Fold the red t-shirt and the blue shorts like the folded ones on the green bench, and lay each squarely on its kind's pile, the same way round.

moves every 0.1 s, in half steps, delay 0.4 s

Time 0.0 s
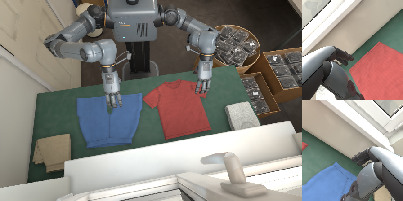C568 R463669330501600500506500400096t517487622i529606624m506607625r482607621e385654389 L564683353500600500495500600096t517513622i529394623m506393625r482393621e599689440

hold
R488502497500502500500 L508500501500498500500
R471506493500508500500 L520502500500492500500
R449510489500512500500 L534502499500488500500
R431512485500516500500 L546502499500484500500
R423514484500518500500 L552504499500482500500
R423514484500518500500 L553504497500482500500
R423516482500518500500 L553504497500480498500
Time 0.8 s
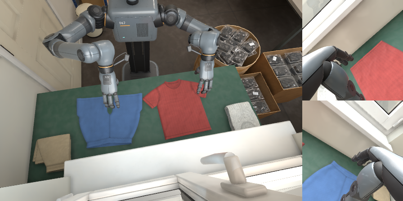C568 R457671328501600500501500400096t517487622i529606624m506607625r482607621e381654391 L568683353500600500490500599096t517513622i529394623m506393625r482393621e599689441

R423514482500518500500 L555504497500480498500
R421514482500518502500 L554504499500482500500
R421516482500520502500 L554504499500482500500
R423516482500520500500 L552504499500482500500
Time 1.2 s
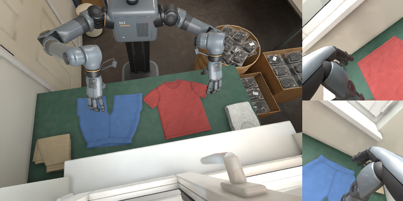C568 R440674324501600500487500401096t517487622i529606624m506607625r482607621e373655397 L580684352500600500476500597096t517513622i529394623m506393625r482393621e600689444

R423516482502518500500 L553504497500480498500
R421514482500518500500 L553504497500480498500
R421514484500518500500 L555504497500482500500
R423514484500518502500 L552504499498482500500
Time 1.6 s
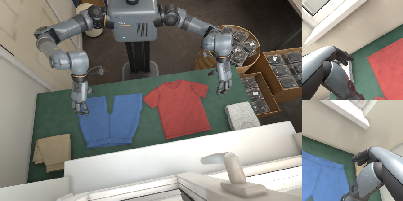C568 R423677320501600499472500404096t517487622i529606623m506607625r482607621e367656404 L592685352499600500462499593096t517513622i529394623m506393625r482393621e600689447

R423516482500520502500 L554504499498482498500
R423514482500518500500 L553504497500482498500
R421514482500518500500 L553504497500480500500
R421516482500520502500 L553504497500480500500
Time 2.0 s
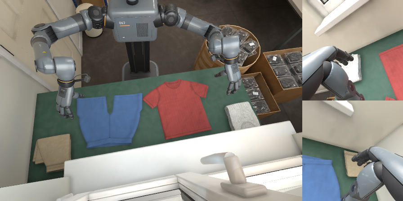C568 R405681316500600500459500409096t517487622i529606623m506607625r482607621e363656408 L604686351499600500449500586096t517513622i529394623m506393625r482393621e601688447

R423514482500518502500 L554502499500482500500
R425514482500518500500 L554502499500482500500
R423514484500518500500 L552504499500482498500
R435514485500516502500 L542504498500484498500
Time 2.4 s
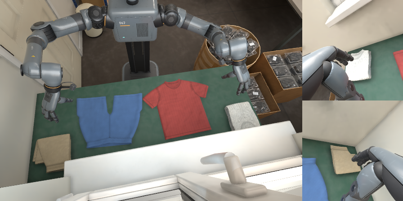C568 R388684312500600500446500416096t517487622i529606623m506607625r482607621e361656411 L615687351500600500437500578096t517513622i529394623m506393625r482393621e601687447

R453510489498512502500 L532502497500488500500
R473504493498506500500 L520502500500494500500
R490500499500502500500
hold
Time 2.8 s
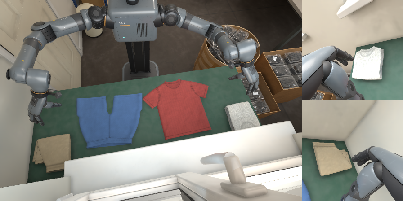C568 R372687309500600501436501423096t517487622i529606623m506607625r482607621e361657411 L627688351500600500427500569096t517513622i529394623m506393625r482393621e601685446

hold
R500500500
R504500498
R519504494498498496500 L500500500
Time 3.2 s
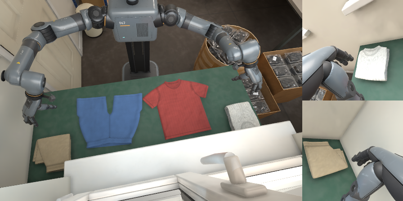C568 R369688308500600500434500425096t517487622i529606623m506607625r482607621e361657411 L629688351500600500426500567096t517513622i529394623m506393625r482393621e601684445

R548510485495494489500
R579516476492490481500
R613522471489486473500e512514481
R647524473487482465500e517514476
R681522480488480457500e523516468
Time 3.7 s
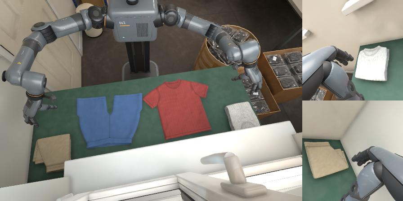C568 R372689307502600499435501424096t517487622i529606623m506607625r482607621e362658410 L629688351500600500426500567096t517513622i529394623m506393625r482393621e601684445

R710518491489480445500e527520467 Le502496504
R738510510495480433500e532524463
R758496534502480424500e538526458
R769484561513482415500e544528458
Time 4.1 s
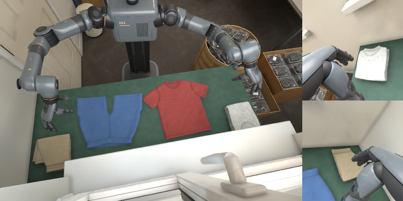C568 R400693301525596493445508417096t517487622i529606623m506607625r482607621e366661404 L629688351500600500426500567096t517513622i529394623m506393625r482393621e601685445

R773466588525484408500e553534457
R760446612540488403500e559532458
R742434635558492403500e566534458
R718424646576494407500e572532461
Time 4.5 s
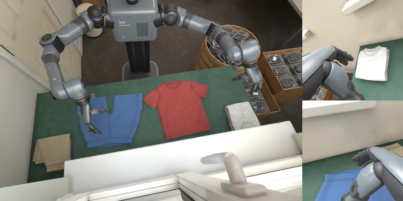C568 R455693305570571499468530410096t517487622i529606623m506607625r482607621e375667395 L629688351500600500426500567096t517513622i529394623m506393625r482393621e602684446

R690424648591496413500e580530464
R661434641606500422500e581528470
R634450628619504436500e585532476
R610474607626506450500
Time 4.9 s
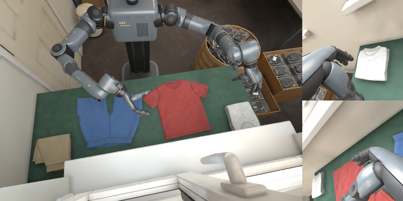C568 R512678332598504519511568428096t517487622i529606623m506607625r482607621e389673386 L629688351500600500426500567096t517513622i529394623m506393625r482393621e602684446

R586496581630512463500e584524488
R565518551629518477500e571520495
R546538525626524486500
R526548501619530492500
